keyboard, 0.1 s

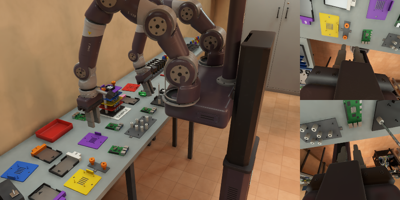R -21 616 1238, 31 94 -16, 45 0 89, 20. L -242 538 838, 0 100 0, 47 0 88, 24. Base. Camera 1604, -2 47 88, 100 4 0

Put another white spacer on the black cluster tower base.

R> a7 f13 s18
